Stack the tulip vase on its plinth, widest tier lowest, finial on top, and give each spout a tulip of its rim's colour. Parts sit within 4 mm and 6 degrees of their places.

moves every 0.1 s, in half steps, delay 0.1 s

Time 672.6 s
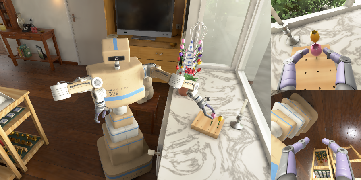C534 R435718484490599512451505413036t500473646i500526647e391642461 L643741512563558448437499422037t500527645i500474646e567664519

Li500504500
Lt500496500i500504500
Lt500496500i500504500
Lt500499500i500503499
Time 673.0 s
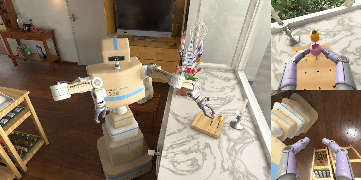C534 R435718484490599512451505413036t500473646i500526647e391642461 L643741512563558448437499422029t500523646i500477647e567664519

Lt500495498i500510497
Lt500491497i500516495
Lt500490497i500515495
Lt500489497i500515495
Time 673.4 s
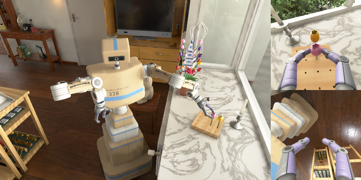C534 R435718484490599512451505413036t500473646i500526647e391642461 L643741512563558448437499422026t500523646i500480646e567664519

hold
hold
L498474503
L498452503
L496444502
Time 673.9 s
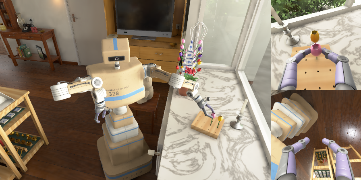C534 R435718484489599512451505413036t500473646i500526647e391642461 L643740512563558448437499422026t500522646i500480646e566663519

L497448505502500501500
L497454515503496502500
L496462531505492503500
L495464554507486504500e493468507
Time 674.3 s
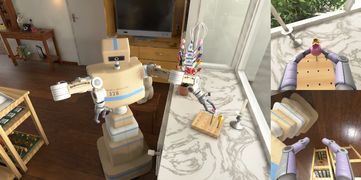C534 R435718484489599512451505413036t500473646i500526647e391642461 L643729513563559450438500422026t500522646i500480646e564656519

L495460576510480507500e494458513
L497456592510474507500
L498450597509474504500
L502446595507474500500
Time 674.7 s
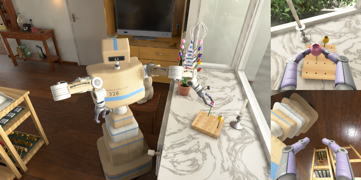C534 R435718484489599512451505413036t500473646i500526647e391642461 L643722528567564463449503414026t500522646i500480646e563648522

L505440594507472497500
L506434593506472494500
L507432588505476492500e490466515
L509430585505476489500e490470515
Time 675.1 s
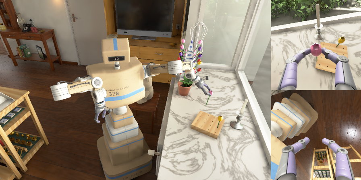C534 R435718484489599512451505413036t500473646i500526647e391642461 L644710548573565479467508406026t500522646i500480646e563640525

L511428586506476487500e489476510
L511428581509478487500e489484505
L511428581510478485500e492488504
L512428584512478486500e495490504
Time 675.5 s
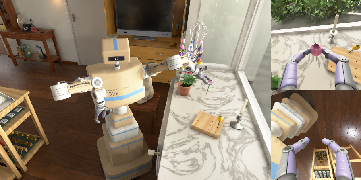C534 R435718484489599512451505413036t500473646i500526647e391642461 L646696566581559495484514402026t500522646i500480646e561634529

L510432583515478488500e498494503
L511432586517480489500
L509434588518480490500
L509436592520480494500
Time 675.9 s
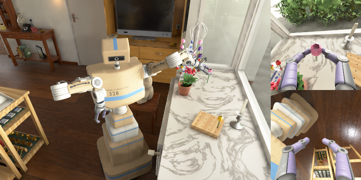C534 R435718484490599512451505413036t500473646i500526647e391642461 L649681584585551513500524403026t500522646i500480646e561631532

L506442590523480498500
L505446594522482503500
L506446597521482504500
L505450599522482507500
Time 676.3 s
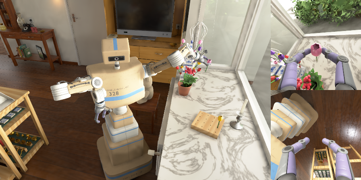C534 R435718484490599512451505413036t500473646i500526647e391642461 L651669604583547532513539409026t500522646i500480646e566630536

L505452599521482509500e529498536
L505454599518482509500e531494544
L506456600515482510500e533494552
L508458604512482508500e534494561
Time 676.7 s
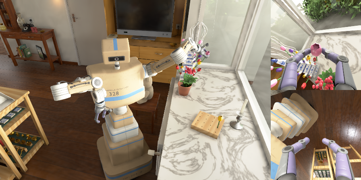C534 R435718484489599512451505413036t500473646i500526647e391642461 L653659625574546548521552417026t500522646i500480646e572629545

L511460603507480507500
L514460603502480504500
L517464598497478501500
L518474593493478496500
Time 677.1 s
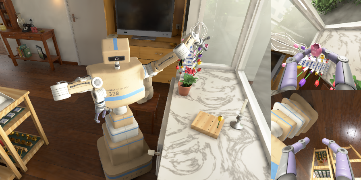C534 R435718484490599512451505413036t500473646i500526647e391642461 L656651647564548561529558424026t500522646i500480646e579627561

L517486588489480491500
L510502576490484489500t500488496i500514496
L503518562492486490500
L495528547496490492500
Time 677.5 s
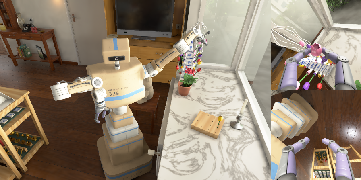C534 R435718484490599512451505413036t500473646i500526647e391642461 L659649666556550566542551425026t500522646i500480646e582627579

L493532536496496495500
L491528525498498496500
L492520516
L495512508
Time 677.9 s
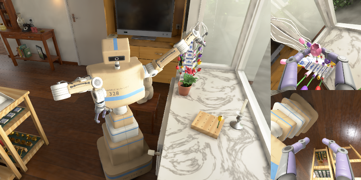C534 R435718484489599512451505413036t500473646i500526647e391642461 L658656674555550567548547426026t500522646i500479646e584629584

L495504504
hold
hold
hold
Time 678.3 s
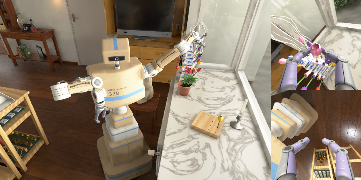C534 R435718484490599512451505413036t500473646i500526647e391642461 L658658675555550567548547426026t500522646i500479646e585630584

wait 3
L495508508
L491520513
L490524515
L488524514e502504504
